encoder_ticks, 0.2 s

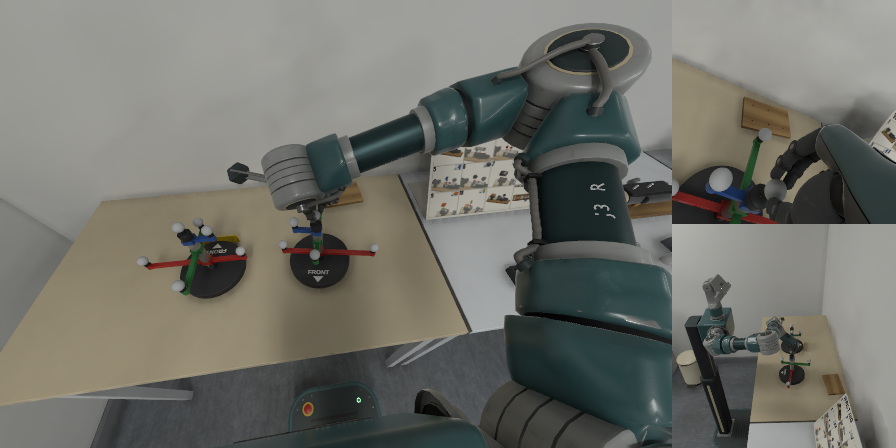R joints 110 25 -109 122 -114 89 -61, 478 -13 230, 1 0 -100, 93 -37 1, 15, tips 15 31 124, 24 62 125, 6 61 125, -10 43 56, -22 42 51. Torso joints 798. Base. Head -8 52. Camera 128 -13 632, 61 -8 -79, -14 -99 0
3299,2334,806,3431,753,3063,1358,15,15,31,124,24,62,125,6,61,125,-10,43,56,-22,42,51,798,0,0,2048,1957,2639

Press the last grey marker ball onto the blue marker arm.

3298,2334,805,3432,751,3063,1359,1,19,58,113,22,47,120,6,49,119,-11,43,56,-22,42,51,798,0,0,2048,1958,2639
